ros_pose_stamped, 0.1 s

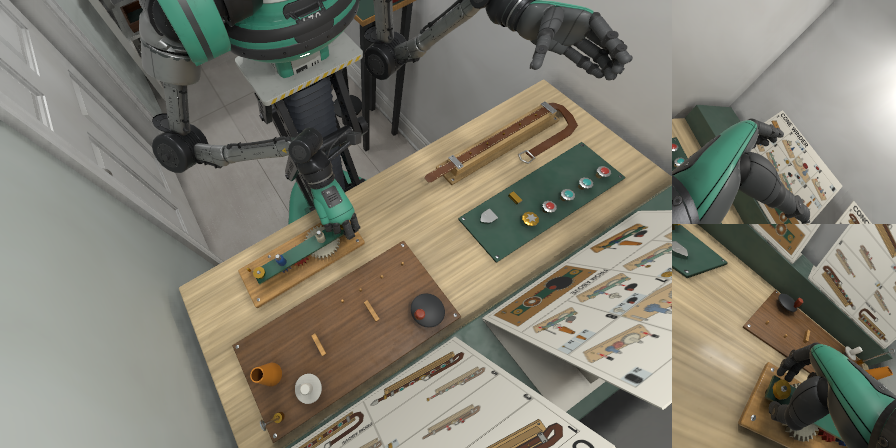R 374 -118 55, -1 0 -100, 100 -4 -1, 37, tips 15 21 124, 24 73 125, 6 72 125, -10 40 66, -21 39 59. L 486 260 391, 80 -60 -5, -60 -80 -2, 96, tips 15 12 123, 21 -106 124, 4 -106 125, -13 -107 122, -28 -104 102. Base. Camera 684 -247 770, -40 14 -91, 51 86 -9
right_pose: {position: {x: 0.3742, y: -0.1181, z: 0.0546}, orientation: {x: -0.720, y: -0.694, z: 0.005, w: 0.004}}
right_gripper: {position: 0.0365}
right_thumb: {thumb_x: 0.0146, thumb_y: 0.0209, thumb_z: 0.1243}
right_index: {index_x: 0.0243, index_y: 0.0727, index_z: 0.1251}
right_middle: {middle_x: 0.0064, middle_y: 0.0722, middle_z: 0.1252}
right_ring: {ring_x: -0.0096, ring_y: 0.0403, ring_z: 0.0659}
right_little: {little_x: -0.0210, little_y: 0.0387, little_z: 0.0589}
left_pose: {position: {x: 0.4860, y: 0.2598, z: 0.3914}, orientation: {x: 0.684, y: -0.236, z: 0.658, w: 0.209}}
left_gripper: {position: 0.0960}
left_thumb: {thumb_x: 0.0151, thumb_y: 0.0120, thumb_z: 0.1231}
left_index: {index_x: 0.0211, index_y: -0.1056, index_z: 0.1242}
left_middle: {middle_x: 0.0040, middle_y: -0.1062, middle_z: 0.1253}
left_ring: {ring_x: -0.0126, ring_y: -0.1069, ring_z: 0.1215}
left_little: {little_x: -0.0281, little_y: -0.1044, little_z: 0.1022}
base: {forward: 0.0000, left: 0.0000, turn_left: 0.000}

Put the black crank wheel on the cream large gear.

right_pose: {position: {x: 0.3744, y: -0.1181, z: 0.0638}, orientation: {x: -0.720, y: -0.694, z: 0.005, w: 0.004}}
right_gripper: {position: 0.0364}
right_thumb: {thumb_x: 0.0141, thumb_y: 0.0212, thumb_z: 0.1242}
right_index: {index_x: 0.0238, index_y: 0.0726, index_z: 0.1251}
right_middle: {middle_x: 0.0064, middle_y: 0.0725, middle_z: 0.1252}
right_ring: {ring_x: -0.0097, ring_y: 0.0406, ring_z: 0.0652}
right_little: {little_x: -0.0207, little_y: 0.0388, little_z: 0.0590}
base: {forward: -0.0001, left: -0.0002, turn_left: 0.000}
